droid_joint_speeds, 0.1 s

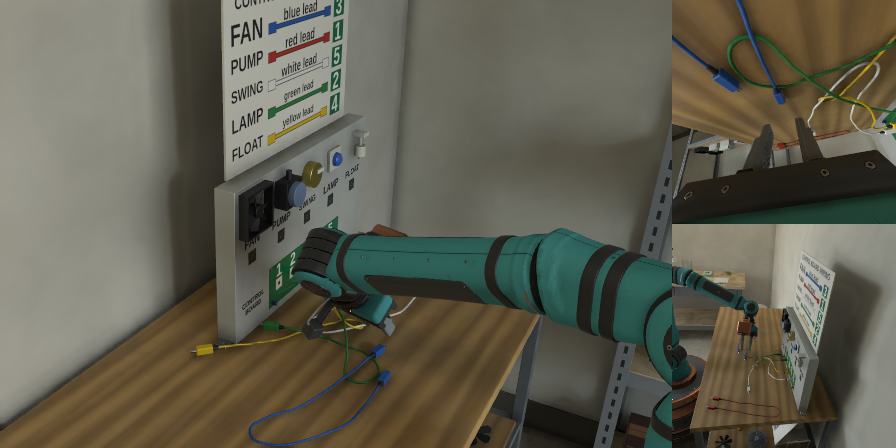R joints 1 -2 112 -42 71 100, 624 -155 68, 5 -64 -77, 100 6 1, 32. Base. Camera -67 721 778, 61 -67 -43, -72 -69 4

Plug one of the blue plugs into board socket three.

[0.00, 0.00, 0.00, 0.00, 0.00, 0.00, 0.71, 0.000, 0.000, 0.00]
